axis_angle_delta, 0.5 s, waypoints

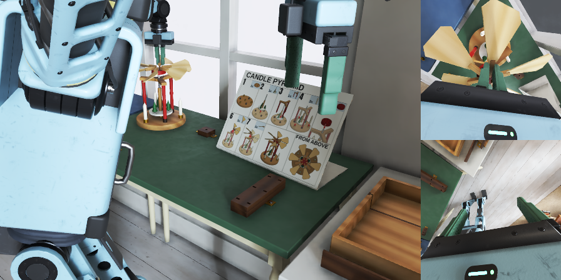R 352 -320 456, 0 0 -100, 0 -100 0, 110. L 207 802 251, -1 -1 -100, 95 -32 0, 9. Base. Camera 129 -806 613, 16 90 -41, 98 -18 0

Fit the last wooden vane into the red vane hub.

right position: 0.0 0.0 0.0
left position: 0.0 0.0 -1.1; gripper: 0.0
